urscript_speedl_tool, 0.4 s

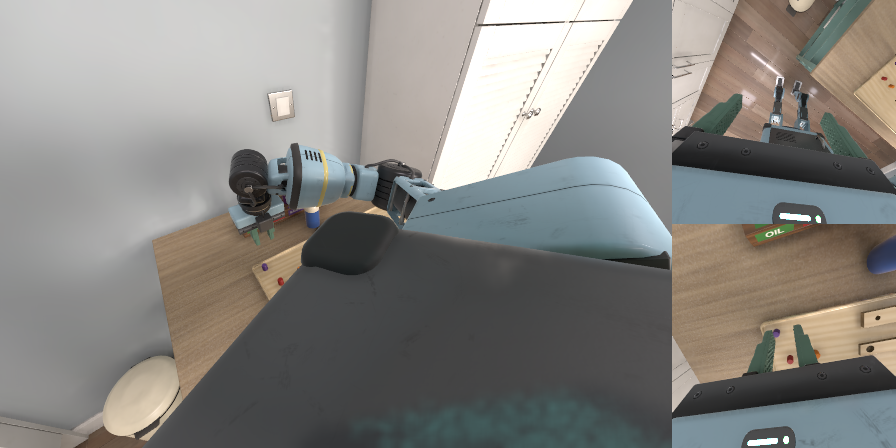R -189 433 431, -11 98 16, 81 0 58, 27. L -318 146 -53, 0 100 0, 50 0 87, 110. Base. Head -60 42. Camera 1420, 0 67 74, 100 0 0

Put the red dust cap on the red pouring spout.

speedl(in_tool([-0.167, -0.011, 0.062, 0.00, -0.09, 0.00]), a=5) # right
rq_move(192) # right
speedl(in_tool([0.000, 0.000, 0.000, 0.00, 0.00, 0.00]), a=5) # left
rq_move(0) # left
set_base([0.000, 0.000, 0.000])
set_head([0.00, 0.00])
